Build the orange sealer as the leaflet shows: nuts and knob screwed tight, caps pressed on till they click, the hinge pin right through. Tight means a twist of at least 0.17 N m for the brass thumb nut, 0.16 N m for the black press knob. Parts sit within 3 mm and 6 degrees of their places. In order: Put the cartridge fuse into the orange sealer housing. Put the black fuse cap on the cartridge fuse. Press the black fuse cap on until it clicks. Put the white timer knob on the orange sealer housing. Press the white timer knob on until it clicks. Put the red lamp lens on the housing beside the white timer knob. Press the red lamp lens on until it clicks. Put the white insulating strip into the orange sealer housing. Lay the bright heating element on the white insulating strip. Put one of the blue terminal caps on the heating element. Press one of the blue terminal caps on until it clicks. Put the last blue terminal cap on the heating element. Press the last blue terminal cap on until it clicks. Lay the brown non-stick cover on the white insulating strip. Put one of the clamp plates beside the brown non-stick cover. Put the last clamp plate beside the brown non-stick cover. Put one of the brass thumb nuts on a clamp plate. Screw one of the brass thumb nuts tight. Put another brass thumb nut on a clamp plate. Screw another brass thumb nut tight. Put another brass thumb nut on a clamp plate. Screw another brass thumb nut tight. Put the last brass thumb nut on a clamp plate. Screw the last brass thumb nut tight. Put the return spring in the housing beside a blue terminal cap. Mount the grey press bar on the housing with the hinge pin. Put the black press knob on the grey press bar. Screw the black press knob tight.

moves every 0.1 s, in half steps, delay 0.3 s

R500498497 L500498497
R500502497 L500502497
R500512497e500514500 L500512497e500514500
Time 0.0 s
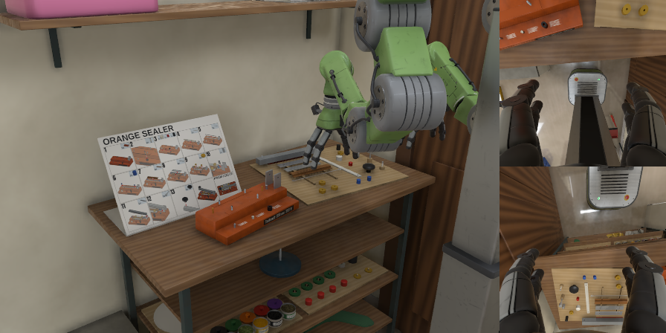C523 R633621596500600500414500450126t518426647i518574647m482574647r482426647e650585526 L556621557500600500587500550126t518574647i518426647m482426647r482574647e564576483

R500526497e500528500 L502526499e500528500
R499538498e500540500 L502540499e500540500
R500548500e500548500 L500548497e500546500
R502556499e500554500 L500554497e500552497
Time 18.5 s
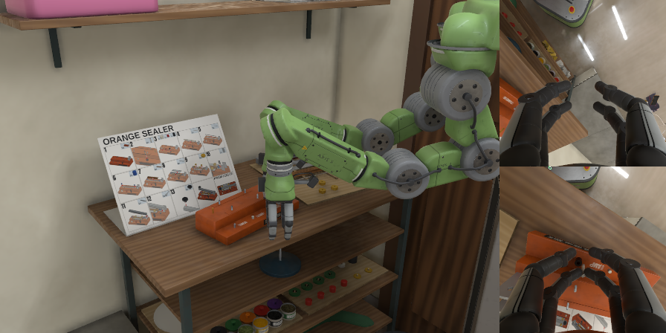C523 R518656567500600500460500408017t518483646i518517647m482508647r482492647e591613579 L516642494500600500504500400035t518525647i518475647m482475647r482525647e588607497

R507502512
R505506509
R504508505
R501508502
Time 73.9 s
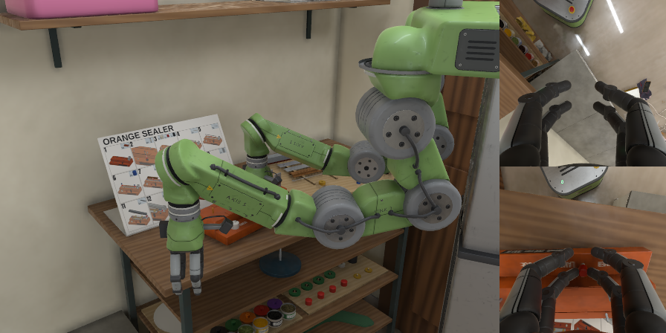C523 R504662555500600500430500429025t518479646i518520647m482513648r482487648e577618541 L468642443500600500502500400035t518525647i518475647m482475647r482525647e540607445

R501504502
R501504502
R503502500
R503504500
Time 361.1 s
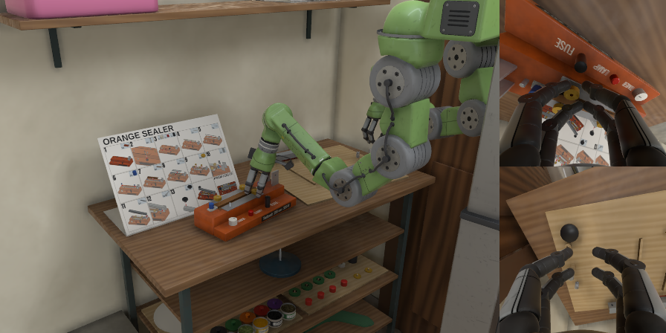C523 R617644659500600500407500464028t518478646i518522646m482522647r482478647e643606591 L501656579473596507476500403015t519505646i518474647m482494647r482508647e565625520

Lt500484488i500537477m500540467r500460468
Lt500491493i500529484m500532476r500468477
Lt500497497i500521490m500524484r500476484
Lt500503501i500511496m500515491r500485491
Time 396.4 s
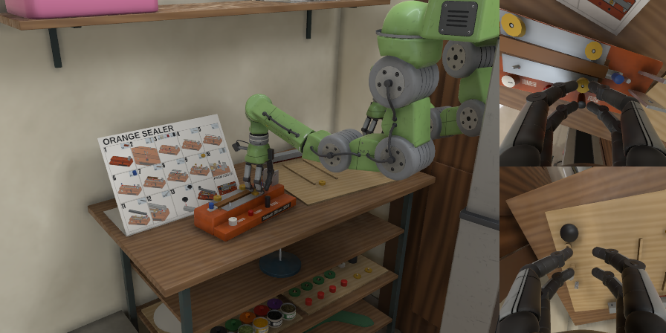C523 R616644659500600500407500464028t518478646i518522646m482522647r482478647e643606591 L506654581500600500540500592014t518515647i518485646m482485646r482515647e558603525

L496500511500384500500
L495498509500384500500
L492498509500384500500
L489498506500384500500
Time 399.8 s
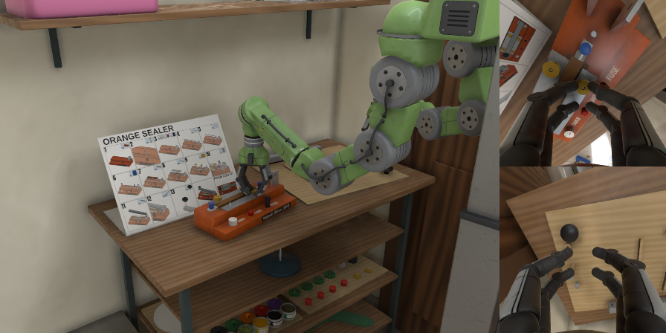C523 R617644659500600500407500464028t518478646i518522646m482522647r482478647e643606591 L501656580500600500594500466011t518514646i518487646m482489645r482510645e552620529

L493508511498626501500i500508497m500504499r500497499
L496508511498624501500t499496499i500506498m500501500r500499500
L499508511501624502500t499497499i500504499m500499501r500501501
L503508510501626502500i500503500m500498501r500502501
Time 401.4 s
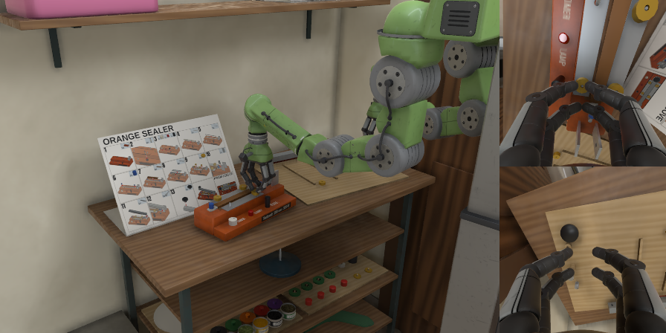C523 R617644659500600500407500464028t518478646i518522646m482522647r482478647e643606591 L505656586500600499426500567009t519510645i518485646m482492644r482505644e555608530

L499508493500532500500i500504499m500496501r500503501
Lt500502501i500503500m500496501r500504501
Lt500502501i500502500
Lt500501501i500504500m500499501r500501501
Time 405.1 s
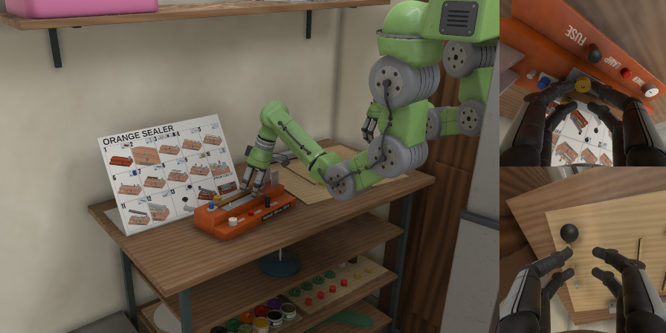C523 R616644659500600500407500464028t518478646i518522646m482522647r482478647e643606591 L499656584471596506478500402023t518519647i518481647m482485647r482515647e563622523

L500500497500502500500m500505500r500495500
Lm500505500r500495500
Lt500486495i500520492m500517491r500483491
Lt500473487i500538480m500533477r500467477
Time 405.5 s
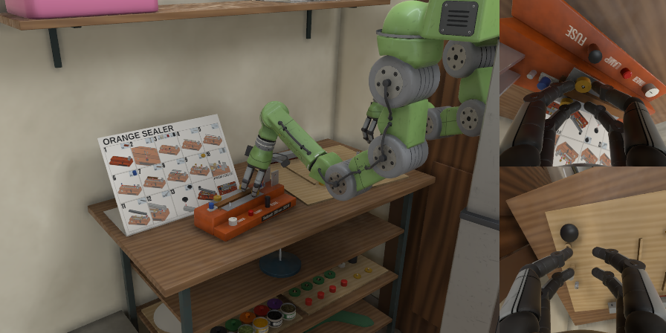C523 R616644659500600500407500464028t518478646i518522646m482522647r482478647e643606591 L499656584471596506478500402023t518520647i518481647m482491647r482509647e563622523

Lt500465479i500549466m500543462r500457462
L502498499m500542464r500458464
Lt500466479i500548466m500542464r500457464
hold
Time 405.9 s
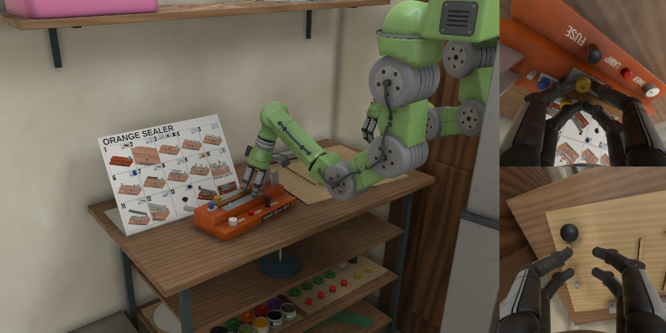C523 R616644659500600500407500464028t518478646i518522646m482522647r482478647e643606591 L499656584472596507477500403019t518517646i518483646m482495646r482505646e563622523

Lt500467480
hold
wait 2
L502496499
hold
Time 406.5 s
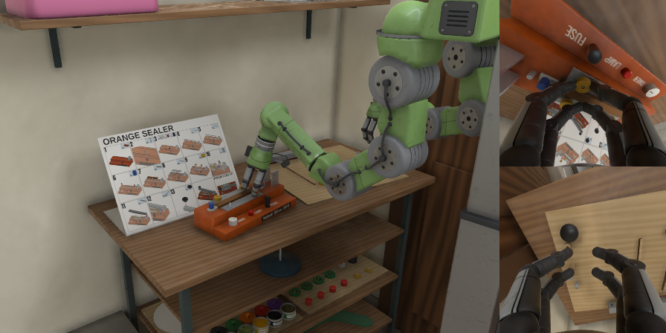C523 R616644659500600500407500464028t518478646i518522646m482522647r482478647e643606591 L499657584472596507477500403017t518516646i518484646m482496645r482504645e563622523

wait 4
L503496500500522500500
L504496502500544500500t500469482i500545469m500540468r500460468
L505496503500552500500t500475487i500539477m500534476r500466476
L505496503500550500500t500481492i500531485m500526484r500473484
L504496502500532500500t500483493i500527487m500523487r500477487
Lt500480491i500530485m500526484r500474484e501492494
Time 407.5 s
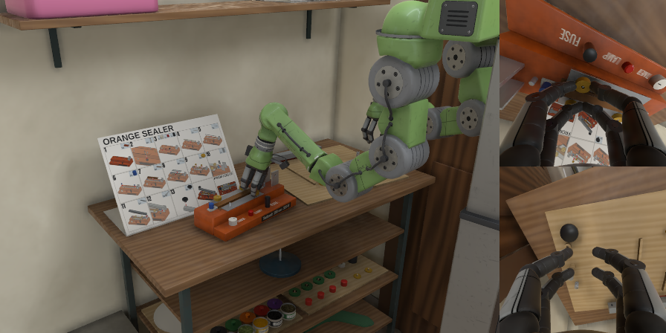C523 R616644659500600500407500464028t518478646i518522646m482522647r482478647e643606591 L499657584473596512459500409017t518516646i518484646m482495645r482504645e563622522

Lt500476489i500535481m500531480r500469480
Lt500473486i500539476m500535475r500465475
L503498498500504500500t499468482i500544470m500540468r500460468
L504498499500522500500t499465479i500547465m500543463r500457463
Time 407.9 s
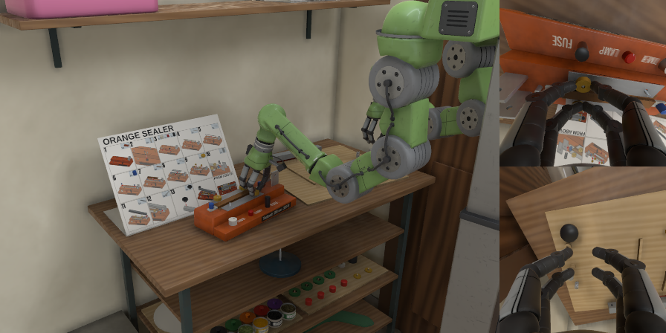C523 R616644659500600500407500464028t518478646i518522646m482522647r482478647e643606591 L499656585476596517442500418018t519517646i518483646m482495645r482505646e563622521

L504496499500540500500m500542464
L506496501500550500500t500468481i500545469m500540467r500460467
L506496501500550500500t500474487i500538477m500534476r500466476
L504496499500534500500t500470484i500542473m500538471r500462471
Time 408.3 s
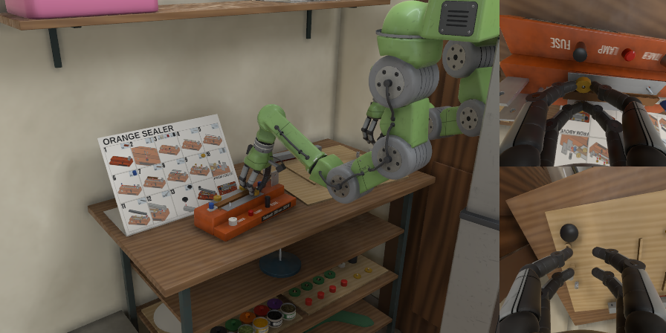C523 R616644659500600500407500464028t518478646i518522646m482522647r482478647e643606591 L500657585477596519435500424017t518517646i518484646m482496645r482505645e563622520

Lt500467481i500546468m500541466r500459466
Lt500466480i500547466m500542464r500457464
hold
L502496499500504500500
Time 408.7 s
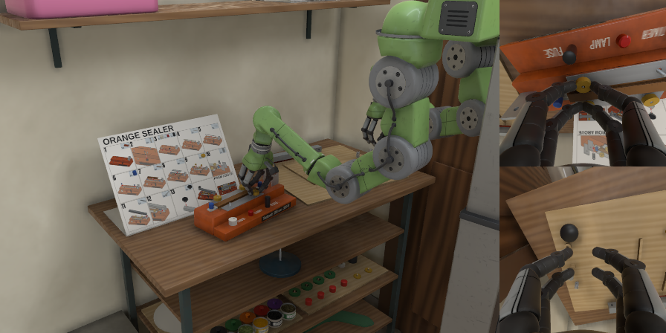C523 R616644659500600500407500464028t518478646i518522646m482522647r482478647e643606591 L500656586484596525416500445017t518517646i518484646m482496645r482505645e562622519

L504496499500522500500
L504496499500540500500
L507496499499552498500
L507496499499550498500
L504496499500532500500
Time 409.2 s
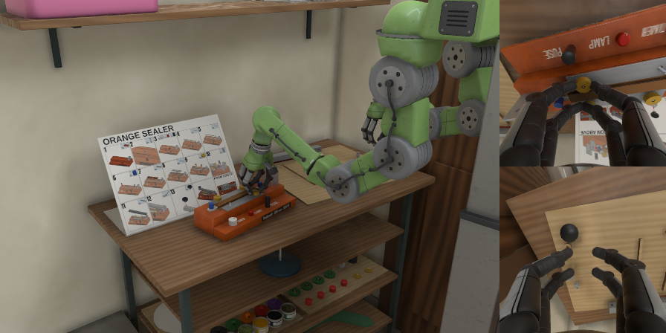C523 R616644659500600500407500464028t518478646i518522646m482522647r482478647e643606591 L501656586485596526413500451017t519517646i518484646m482496645r482504645e562622519

L503496498500514500500
hold
hold
L500496497500498500500t499473486i501539477m500535475r500465475
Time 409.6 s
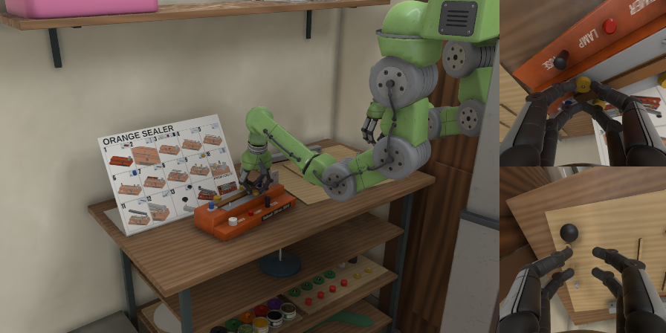C523 R616644659500600500407500464028t518478646i518522646m482522647r482478647e643606591 L502656587494596528402500479017t519517646i518484646m482496645r482504645e560620519

L500496497500496500500t500490497i500515495m500513494r500487494
L500496497500494500500t500501500i500500501m500500501r500500501
L500498497500494500500t500501500i500499500m500499500r500501500
L500498497500494500500t500502499i500499499m500499499r500501499
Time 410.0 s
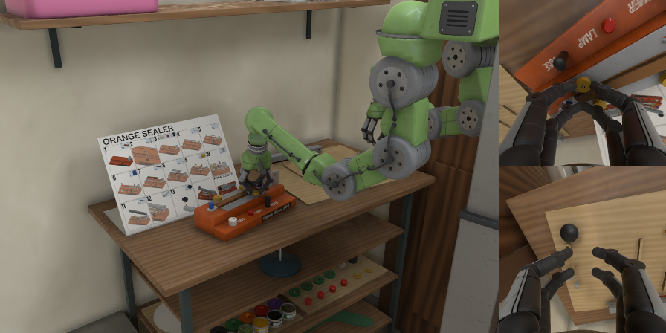C523 R616644659500600500407500464028t518478646i518522646m482522647r482478647e643606591 L502656587494596529402500480017t519517646i518484646m482495645r482505645e560620519

L500498497500494500500t500502500i500499499m500499499r500501499
L500496497500490500500t500505500i500496499m500494500r500506500
L500490497497488500500t500506500i500494499m500487500r500513500
L500482500490490497500t499503500i500495499m500487500r500513500
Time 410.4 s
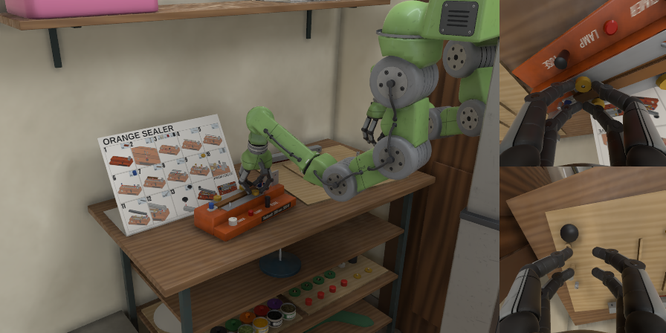C523 R616644659500600500407500464028t518478646i518522646m482522647r482478647e643606591 L502656587493596528403500475023t519519646i518481647m482493646r482507646e560620519

L500476503483494495500t499500500i500499500
L500480503486498496500t500497501i500502501m500495501
L500490500r500502501
Lt500498500
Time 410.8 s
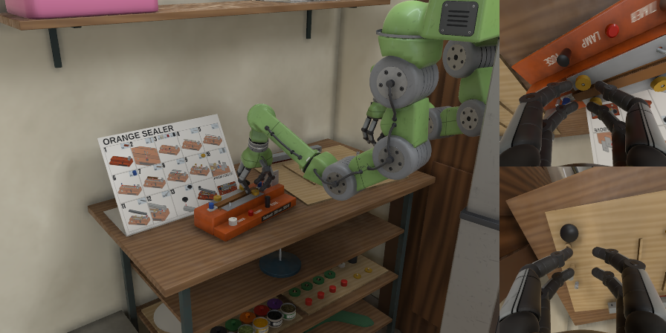C523 R616644659500600500407500464028t518478646i518522646m482522647r482478647e643606591 L501654586492596525405500468033t519525646i518476646m482483646r482517646e560619521

hold
hold
hold
L498504497507470502500
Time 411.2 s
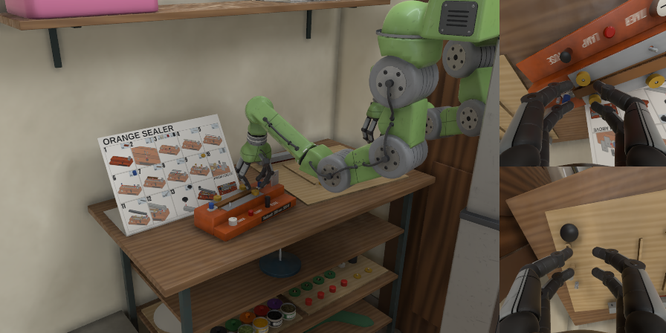C523 R616644659500600500407500464028t518478646i518522646m482522647r482478647e643606591 L501652587493598519405500467028t519522647i518478647m482478647r482522647e557616524

L495508494512440506500
L497512490511428507500
L498514491508432507500
L498514494504456505500
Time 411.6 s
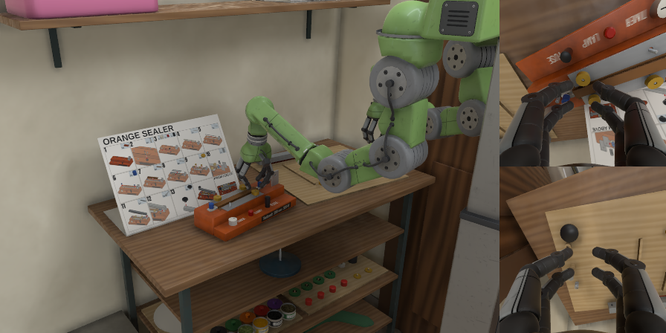C523 R616644659500600500407500464028t518478646i518522646m482522647r482478647e643606591 L501652587491598520408500461027t518522647i518478647m482478647r482522647e558617523

L499512498501482502500
hold
hold
L500500497
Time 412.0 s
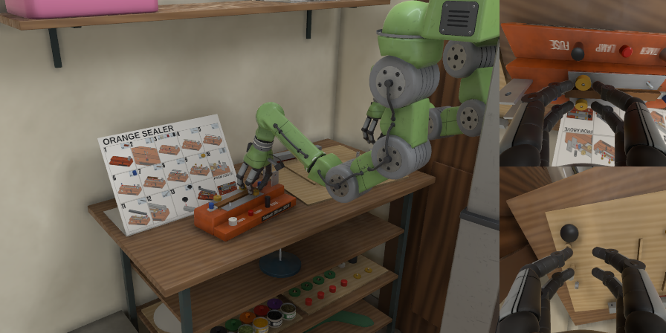C523 R617644658500600500407500464028t518478646i518522646m482522647r482478647e643606591 L500655585478596519434500425027t518522647i518478647m482478647r482522647e563622520

hold
Lt500497500i500504500m500503500r500496500
Lt500495500i500506500m500506500r500494500
Lt500495500
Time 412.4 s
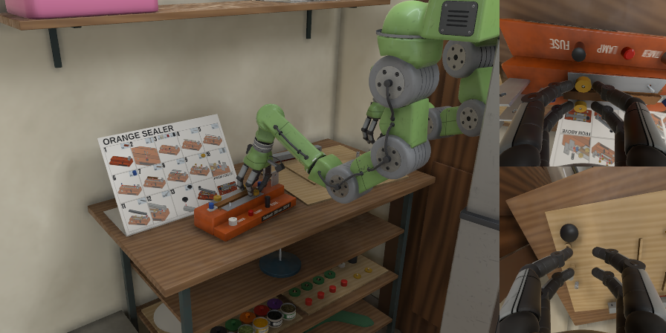C523 R616644659500600500407500464028t518478646i518522646m482522647r482478647e643606591 L500656585478596519435500424027t518522647i518478647m482478647r482522647e563622520

Lt500500499i500501500m500506500r500494500
Lt500501500m500506500r500494500
Lm500506500r500494500
L502498499501502502500i500501499m500506500r500494500
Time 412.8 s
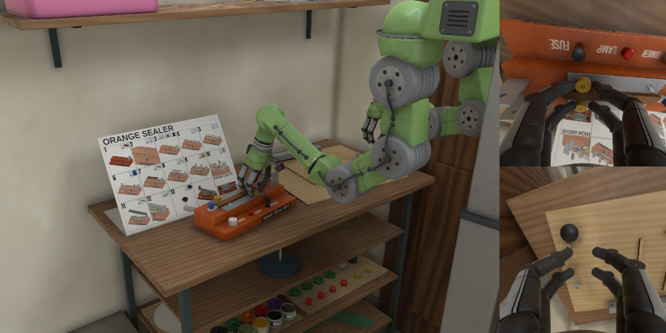C523 R616644659500600500407500464028t518478646i518522646m482522647r482478647e643606591 L500656585478596519435500424022t518519647i518481648m482483647r482516647e563622520

Lm500506500r500494500
Lm500506499r500494499
Lt500498499i500503499m500502499r500498499
Lt500484494i500522491m500519490r500481489
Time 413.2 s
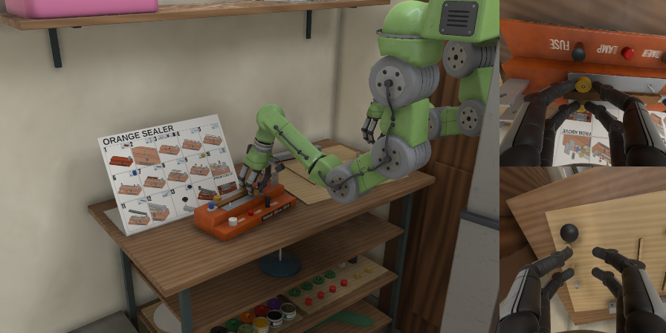C523 R616644659500600500407500464028t518478646i518522646m482522647r482478647e643606591 L500656585478596519434500424024t518521647i518481647m482490647r482510647e563622520

Lt500471486i500539478m500534475r500465475
Lt500464479i500548466m500543463r500457463
Li500547467m500542465r500458465
hold
hold
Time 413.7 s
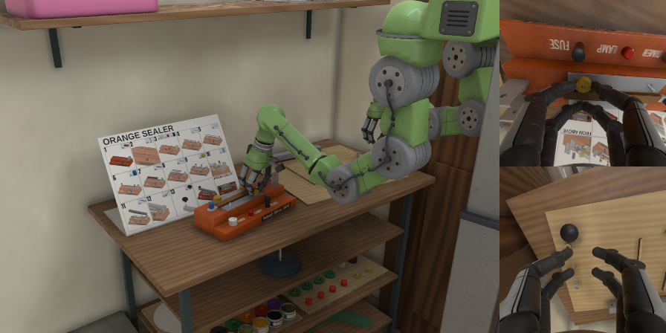C523 R616644659500600500407500464028t518478646i518522646m482522647r482478647e643606591 L500656585478596519434500425019t518518646i518483646m482495645r482505645e563623520

hold
hold
hold
hold
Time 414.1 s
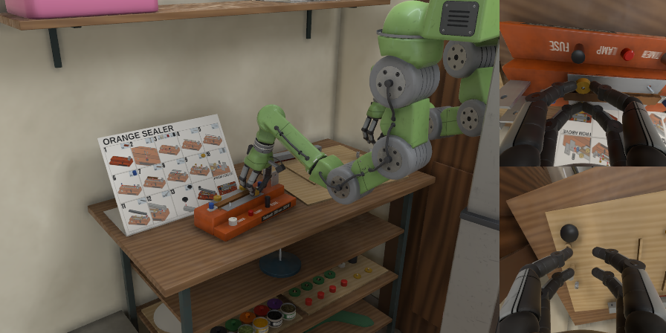C523 R616644658500600500407500464028t518478646i518522646m482522647r482478647e643606591 L500656585478596519434500425016t519516645i518484646m482495645r482504645e563623520

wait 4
L497498502500516500500
L500498503500532500500
L501496504501540502500t499468481
L499496506501538502500
L499496506501524502500
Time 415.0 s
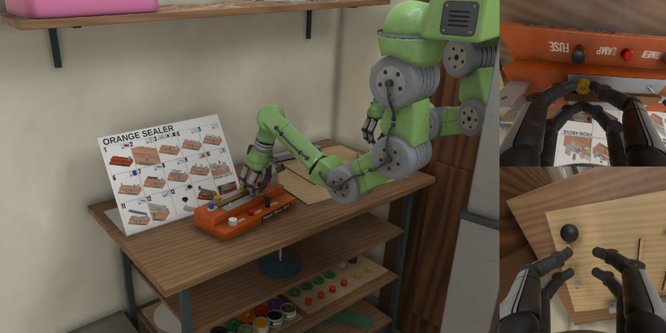C523 R616644658500600500407500464028t518478646i518522646m482522647r482478647e643606591 L500657585479596520432500427016t519516645i518484646m482495645r482504645e563623520

hold
L497496505501504502500
hold
hold
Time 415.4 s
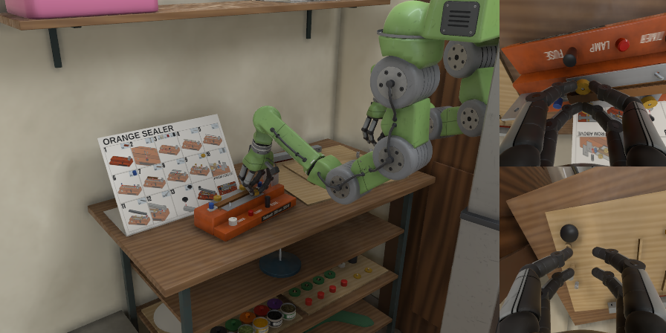C523 R616644658500600500407500464028t518478646i518522646m482522647r482478647e643606591 L501657585484596524417500444015t520515645i518484646m482495645r482504645e562622519

L500500500500500500500
Lt498469482i501546466
hold
Li501545467
Lt499473486i501540473m500537472r500463472
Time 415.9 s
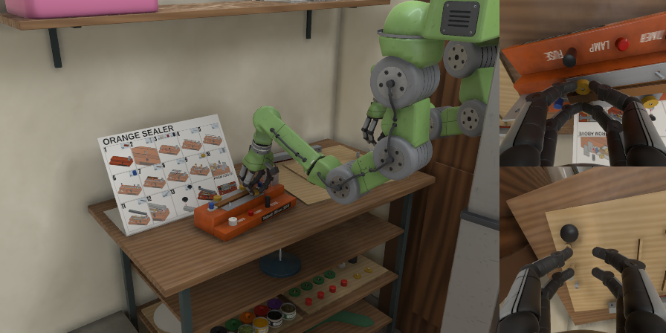C523 R616644658500600500407500464028t518478646i518522646m482522647r482478647e643606591 L501657585484596524417500445015t520515645i518485646m482495645r482504645e562622519

L498498504501500502500t500488496i501519492m500517491r500482491
L495496507501498502500t500501500i500500501m500499500r500501500
L495496507501496502500t500501500i500499500m500498500r500502500
L497498505501494502500t499501500i500499500m500497500r500503500
L500498503501494502500t499501499i500499499m500497499r500503499
L500498500500494500500t500503499i500497499m500495500r500505500
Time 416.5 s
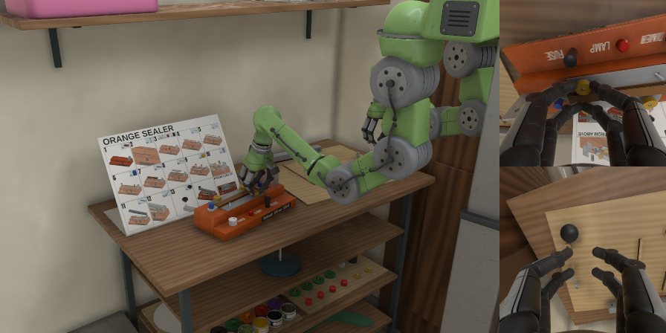C523 R616644658500600500407500464028t518478646i518522646m482522647r482478647e643606591 L501656585484596524418500443017t520517645i518484646m482494645r482505645e562622519

L500494497500492500500t500506500i500496500m500488501r500512501
L502490496500488500500t500507501i500495500m500488501r500513501
L500482497495488497500t499503501i500498500m500490501r500510501
L497476500487492490500t499499501
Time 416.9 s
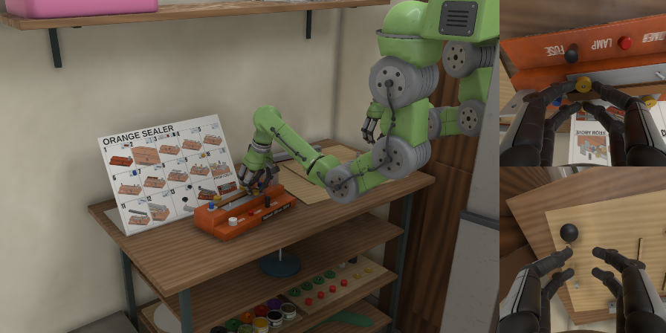C523 R616644659500600500407500464028t518478646i518522646m482522647r482478647e643606591 L500656586483596523420500440023t519520645i518481646m482490645r482509645e562622520

L497480502488496489500t500497501m500498501
Lt500497501i500501501
Lt500498500
L502496496
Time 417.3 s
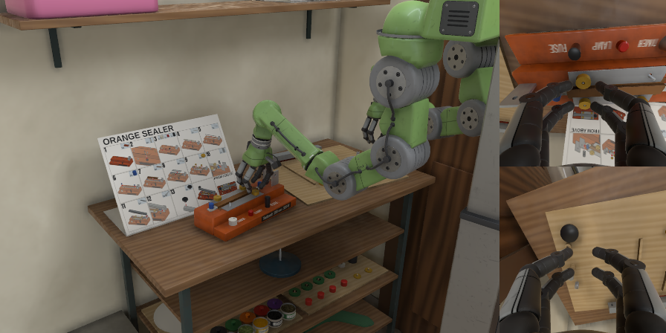C523 R617644658500600500407500464028t518478646i518522646m482522647r482478647e643606591 L500653586484597518425500434032t518525646i518477646m482479646r482521646e560620522

hold
Lt500502500i500498500m500499500r500502501
L501490502488504492500t500504500i500496500m500497500r500504501
L505476506474508480500r500504500
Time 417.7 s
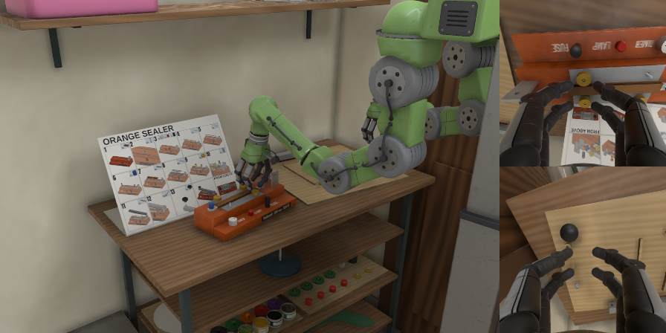C523 R616644659500600500407500464028t518478646i518522646m482522647r482478647e643606591 L500652586487598516425500434028t518522647i518478647m482478647r482521646e558618524

L523466523474520480500
L549468535483536488500
L577470551492554493500m500499500
L599470564498568497500
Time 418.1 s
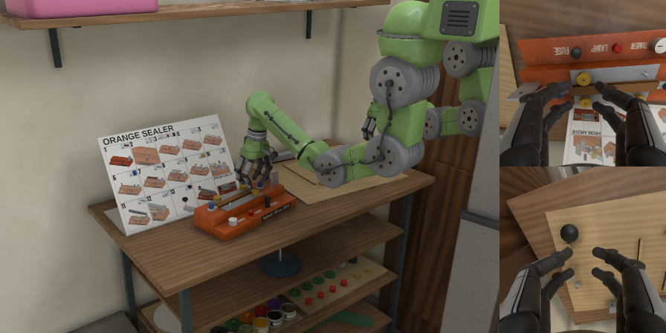C523 R616644658500600500407500464028t518478646i518522646m482522647r482478647e643606591 L501650586493600507423500436034t518525647i518475647m482476647r482524647e555613529

L611480573500576500500
L614494576500578500500
L611510578500578500500
L609524577502578499500
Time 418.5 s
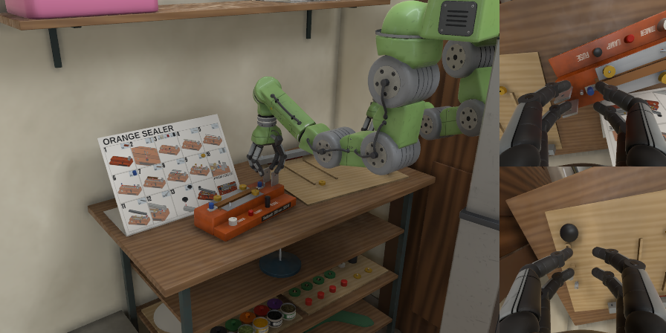C523 R616644659500600500407500464028t518478646i518522646m482522647r482478647e643606591 L515644597500600500406500467036t518526647i518474647m482475647r482526646e557604536

L606540572502576499500
L603550569502574499500
L599562567502570499500
L594570563503564498500
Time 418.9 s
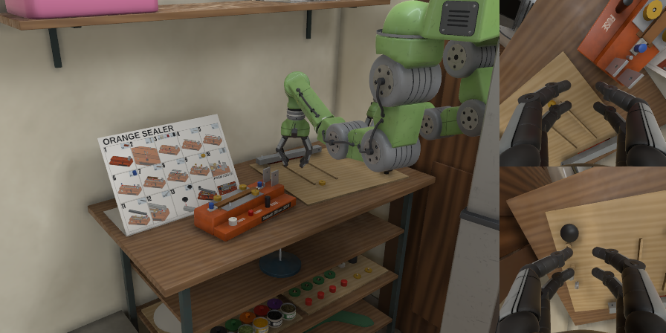C523 R616644659500600500407500464028t518478646i518522646m482522647r482478647e643606591 L538645613499600499403500523036t518526647i518474647m482475647r482526646e565603544

L577570551503554498500
L557562536504542499500
L531540519504526499500
L509516505
